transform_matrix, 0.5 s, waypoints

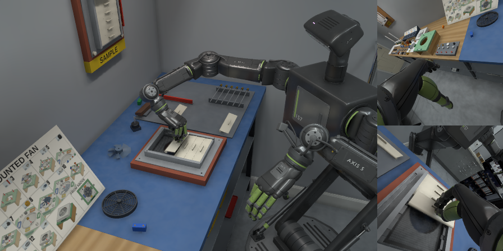R 474 -312 890, 2 11 -99, -70 71 6, 0, tips 14 38 124, 24 53 125, 5 53 125, -10 43 55, -22 42 51. L 441 251 1033, 0 0 -100, -100 0 0, 96, tips 15 12 123, 21 -106 124, 4 -106 125, -13 -107 122, -28 -104 102. Base. Camera 885 783 1744, -32 -76 -56, -91 41 -3
right matrix: -0.710 -0.704 0.025 0.474 -0.698 0.708 0.107 -0.312 -0.093 0.059 -0.994 0.890; gripper: 0.000; thumb: 0.014 0.038 0.124; index: 0.024 0.053 0.125; middle: 0.005 0.053 0.125; ring: -0.010 0.043 0.055; little: -0.022 0.042 0.051
left matrix: 0.000 -1.000 -0.003 0.441 -1.000 0.000 0.001 0.251 -0.001 0.003 -1.000 1.033; gripper: 0.096; thumb: 0.015 0.012 0.123; index: 0.021 -0.106 0.124; middle: 0.004 -0.106 0.125; ring: -0.013 -0.107 0.122; little: -0.028 -0.104 0.102
base: 0.000 0.000 0.000

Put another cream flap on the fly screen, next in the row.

right matrix: -0.711 -0.703 0.016 0.470 -0.698 0.709 0.102 -0.315 -0.083 0.061 -0.995 0.880; thumb: 0.015 0.050 0.120; index: 0.022 0.047 0.123; middle: 0.006 0.046 0.122; ring: -0.010 0.043 0.056; little: -0.021 0.042 0.051
left matrix: 0.000 -1.000 -0.002 0.441 -1.000 0.000 0.001 0.251 -0.001 0.002 -1.000 1.033
